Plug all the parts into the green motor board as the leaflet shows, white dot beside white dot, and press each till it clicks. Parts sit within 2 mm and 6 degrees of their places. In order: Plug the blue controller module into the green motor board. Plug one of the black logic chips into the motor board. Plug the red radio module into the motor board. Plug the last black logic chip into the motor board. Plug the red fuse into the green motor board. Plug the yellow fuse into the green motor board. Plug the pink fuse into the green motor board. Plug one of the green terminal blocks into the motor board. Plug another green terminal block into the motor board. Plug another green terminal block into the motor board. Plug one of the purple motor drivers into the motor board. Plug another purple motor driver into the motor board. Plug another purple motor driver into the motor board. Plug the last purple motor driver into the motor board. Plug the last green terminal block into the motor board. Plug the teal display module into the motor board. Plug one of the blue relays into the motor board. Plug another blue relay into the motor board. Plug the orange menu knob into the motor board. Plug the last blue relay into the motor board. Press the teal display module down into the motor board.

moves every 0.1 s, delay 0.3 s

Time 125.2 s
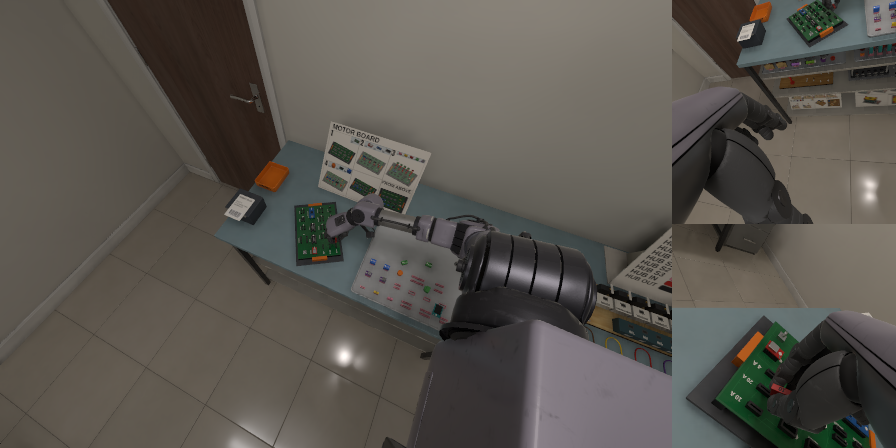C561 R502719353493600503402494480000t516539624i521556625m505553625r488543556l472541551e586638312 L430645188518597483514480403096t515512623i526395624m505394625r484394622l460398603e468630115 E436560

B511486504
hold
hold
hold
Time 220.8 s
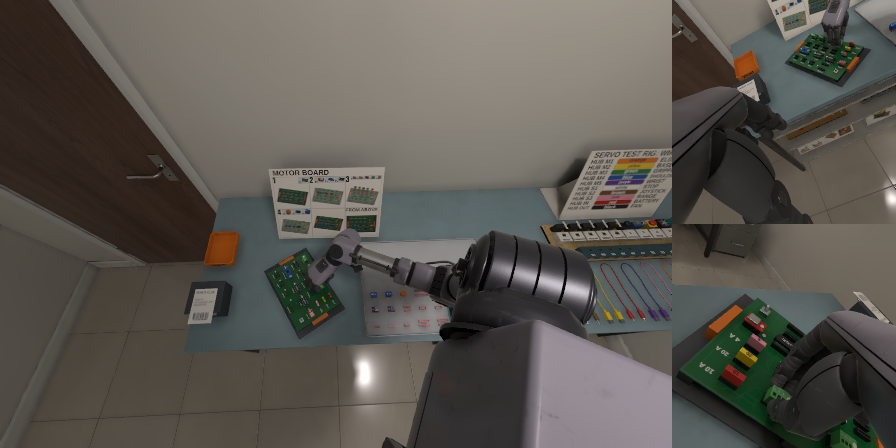C560 R487724314494599492418490444008t514535624i521558625m505558625r488543556l472541551e570651292 L426642192517597483513480403096t515512623i526395624m505394625r484394622l460398603e463627120 E436560

hold
R500498501t500500499m500501499
R500496500t500500499i500501500
R500492500t500498500i500503500m500502500
R502489499500499500500t500493500i501507500m500507500r500499503l500499502
R509484497500496500500i501505500r500499505l501498505
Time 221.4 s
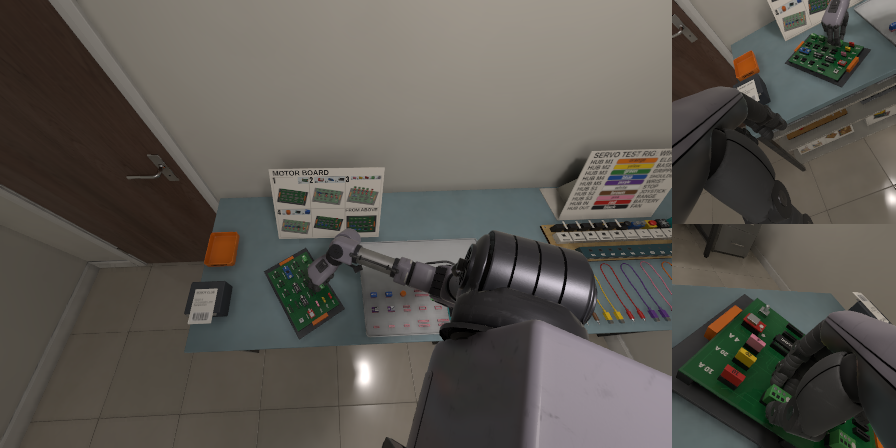C560 R487723314494599492418490444012t515533624i522561625m505560625r488543556l472541551e570651292 L426642192517597483513480403096t515512623i526395624m505394625r484394622l460398603e463628120 E436560

R520481492500492501500t500496501m500504500r500499505l501498506
R538488485499486501500r500499506l500498505
R554496479499480501500r500499505l500499503
R562500476499476501500r500499504l500500502
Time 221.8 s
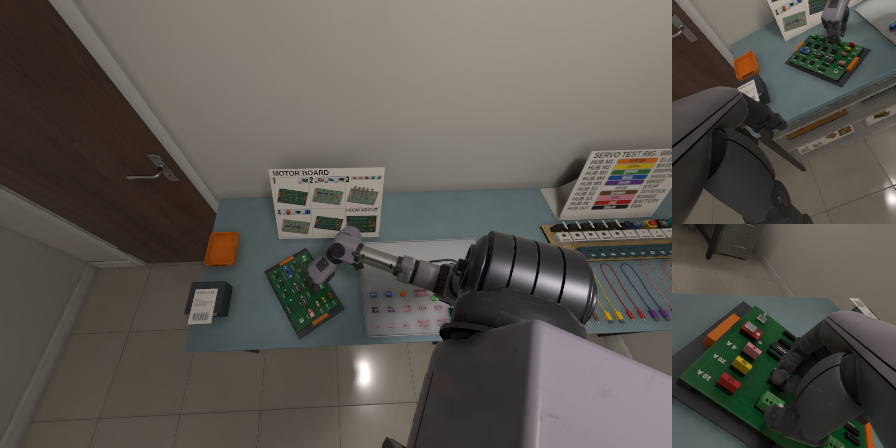C560 R488718314494599492420490441023t515528624i522566625m505566625r488542558l472539553e574649293 L426642192517597483513480403096t515512623i526395624m505394625r484394622l460398603e463628120 E436560

R563500476498475500500r500499502
R563501476498475500500r500499501l500500501
R559503478498477500500
R546508482498481500500
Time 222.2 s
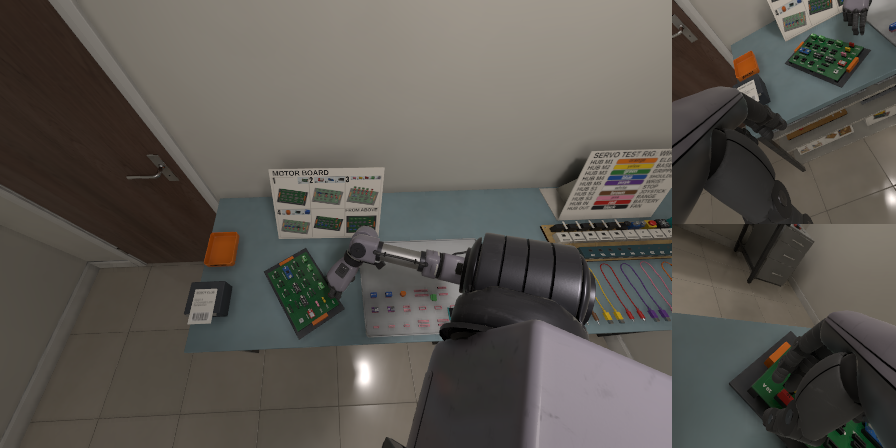C560 R505715307494599491434489426025t514527625i522566625m505567625r489541564l473538558e590642296 L426642192517597483513480403096t515512623i526395624m505394625r484394622l460398603e463627119 E436560

R529513488499488500500
R513518494499494500500
R505519498
R500513500
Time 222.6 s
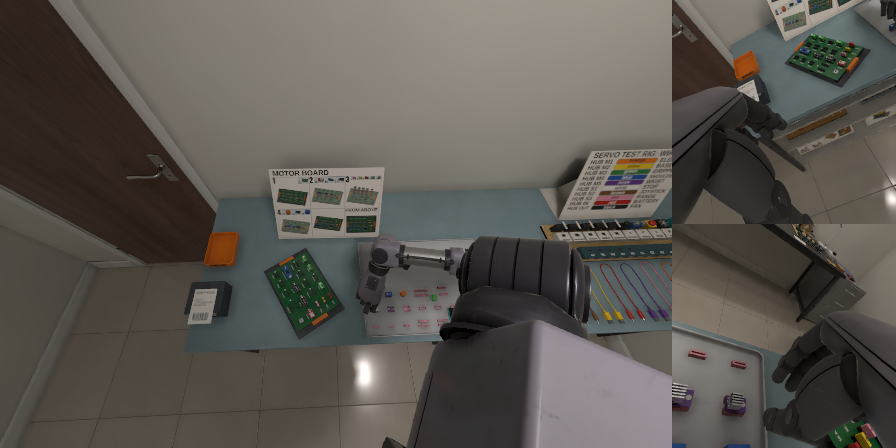C560 R532716296498599487466487407025t514527625i522566625m505567625r489540566l473538559e602634297 L426642192518597483513480403096t515512623i526395624m505394625r484394622l460398603e463627119 E436560

hold
hold
hold
R500502500500501500500
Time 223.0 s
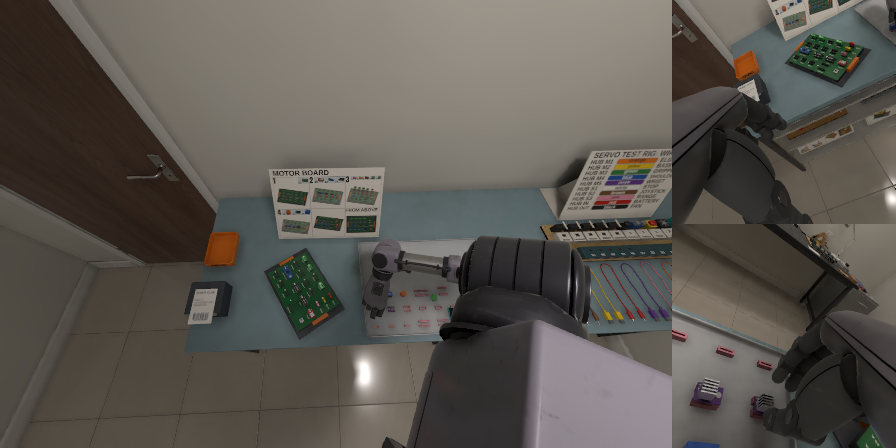C560 R536723295498599486471486405025t514527625i522566625m505567625r489540566l473538559e600637292 L426642192517597483513480403096t515512623i526395624m505394625r484394622l460398603e463628120 E436560

R500504501500502500500
R500508501
R500511500
R500509499
